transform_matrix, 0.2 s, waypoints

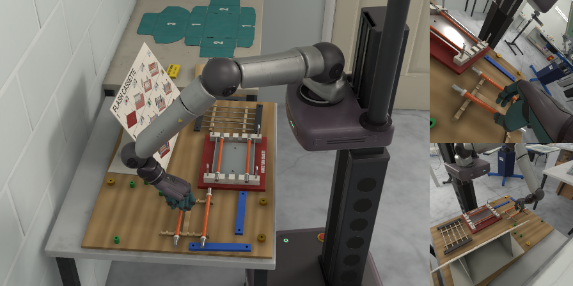R 497 144 68, 0 0 -100, -99 17 0, 18, tips 15 31 124, 24 63 125, 6 64 125, -10 40 66, -22 39 60. Base. Camera 482 1424 1345, -6 -77 -63, -100 9 -1
matrix: -0.169 -0.986 -0.001 0.497 -0.986 0.169 -0.002 0.144 0.002 0.000 -1.000 0.068; gripper: 0.018; thumb: 0.015 0.031 0.124; index: 0.024 0.063 0.125; middle: 0.006 0.064 0.125; ring: -0.010 0.040 0.066; little: -0.022 0.039 0.060
base: 0.000 0.000 0.000

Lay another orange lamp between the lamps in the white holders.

matrix: -0.170 -0.985 0.009 0.497 -0.985 0.170 0.003 0.145 -0.005 -0.008 -1.000 0.044; thumb: 0.015 0.030 0.124; little: -0.021 0.039 0.060
